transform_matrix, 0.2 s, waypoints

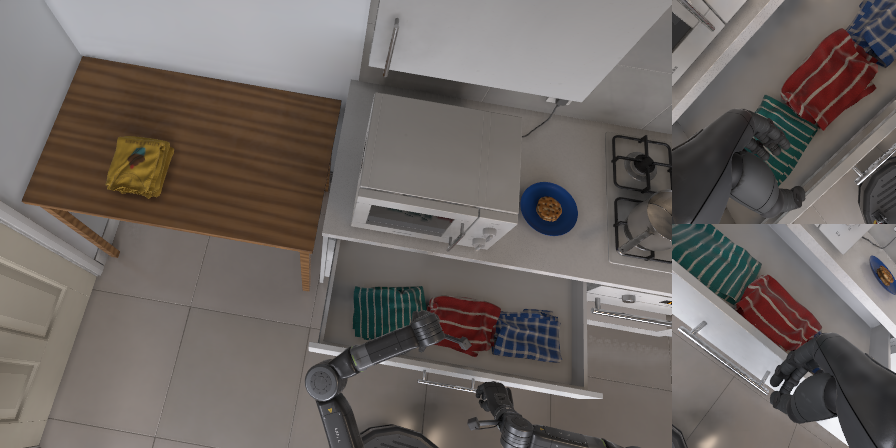R 403 -54 930, -11 -1 -99, 98 19 -11, 0, tips 16 38 125, 24 55 125, 7 52 126, -10 40 66, -22 39 59. L 516 161 992, -42 -5 -91, -90 12 41, 47, tips 15 -15 124, 21 -78 126, 4 -78 126, -13 -79 122, -28 -80 109. Base. Camera 274 438 2441, 34 4 -94, 26 -96 5
right matrix: -0.186 0.976 -0.111 0.403 0.983 0.186 -0.009 -0.054 0.012 -0.110 -0.994 0.930; gripper: 0.000; thumb: 0.016 0.038 0.125; index: 0.024 0.055 0.125; middle: 0.007 0.052 0.126; ring: -0.010 0.040 0.066; little: -0.022 0.039 0.059
left matrix: -0.093 -0.903 -0.420 0.516 -0.991 0.125 -0.048 0.161 0.096 0.411 -0.906 0.992; gripper: 0.047; thumb: 0.015 -0.015 0.124; index: 0.021 -0.078 0.126; middle: 0.004 -0.078 0.126; ring: -0.013 -0.079 0.122; little: -0.028 -0.080 0.109
base: 0.000 0.000 0.000

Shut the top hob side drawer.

right matrix: -0.169 0.984 -0.056 0.392 0.986 0.169 -0.008 -0.044 0.001 -0.057 -0.998 0.901; thumb: 0.015 0.043 0.125; index: 0.023 0.050 0.125; middle: 0.007 0.050 0.125; little: -0.021 0.039 0.059
left matrix: -0.093 -0.903 -0.420 0.516 -0.991 0.125 -0.048 0.161 0.096 0.412 -0.906 0.992; gripper: 0.048
